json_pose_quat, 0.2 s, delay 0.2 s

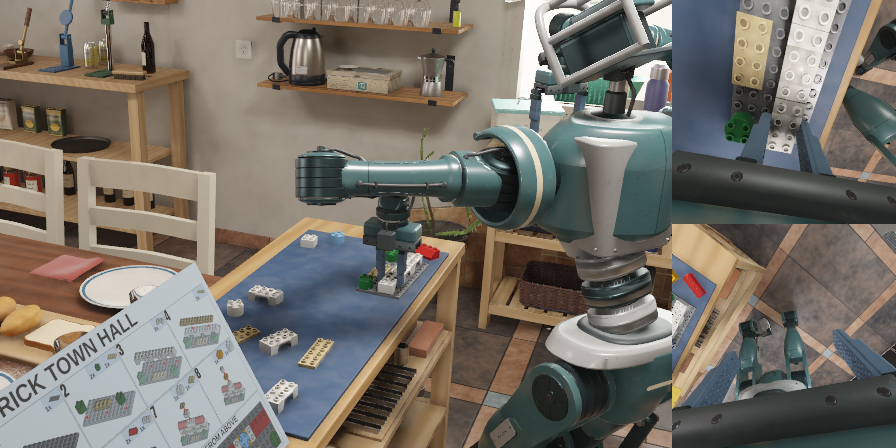R 322 -142 317, 0 0 -100, 0 -100 0, 110. L 296 283 38, 0 -1 -100, -78 -62 1, 31. Base. Camera -1014 1104 722, 83 -44 -35, -46 -89 2
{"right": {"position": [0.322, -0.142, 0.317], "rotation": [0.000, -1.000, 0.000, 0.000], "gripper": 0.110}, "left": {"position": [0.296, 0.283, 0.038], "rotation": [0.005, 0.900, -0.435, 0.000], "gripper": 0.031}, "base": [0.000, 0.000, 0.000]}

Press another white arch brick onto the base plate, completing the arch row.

{"right": {"position": [0.323, -0.141, 0.317]}, "left": {"position": [0.294, 0.285, 0.024], "rotation": [0.004, 0.900, -0.435, -0.001], "gripper": 0.000}}
